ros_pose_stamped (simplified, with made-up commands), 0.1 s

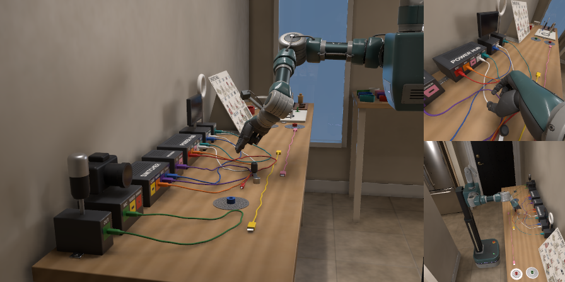R 565 0 85, 50 13 -86, 24 -97 0, 9, tips 15 30 125, 15 64 126, 6 44 74, -10 40 66, -22 39 59. Base. Camera 335 1460 454, 21 -95 -23, -98 -21 -2
pose: {position: {x: 0.5654, y: 0.0001, z: 0.0848}, orientation: {x: -0.956, y: -0.118, z: -0.267, w: 0.033}}
gripper: {position: 0.0088}
thumb: {thumb_x: 0.0148, thumb_y: 0.0299, thumb_z: 0.1245}
index: {index_x: 0.0151, index_y: 0.0637, index_z: 0.1258}
middle: {middle_x: 0.0065, middle_y: 0.0435, middle_z: 0.0744}
ring: {ring_x: -0.0101, ring_y: 0.0402, ring_z: 0.0660}
little: {little_x: -0.0216, little_y: 0.0390, little_z: 0.0594}
base: {forward: 0.0000, left: 0.0000, turn_left: 0.000}

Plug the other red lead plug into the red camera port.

pose: {position: {x: 0.5658, y: -0.0005, z: 0.0845}, orientation: {x: -0.956, y: -0.118, z: -0.266, w: 0.033}}
gripper: {position: 0.0086}
thumb: {thumb_x: 0.0144, thumb_y: 0.0292, thumb_z: 0.1240}
index: {index_x: 0.0149, index_y: 0.0636, index_z: 0.1257}
middle: {middle_x: 0.0062, middle_y: 0.0437, middle_z: 0.0742}
ring: {ring_x: -0.0102, ring_y: 0.0402, ring_z: 0.0658}
little: {little_x: -0.0214, little_y: 0.0390, little_z: 0.0594}
base: {forward: -0.0438, left: 0.0288, turn_left: -0.049}
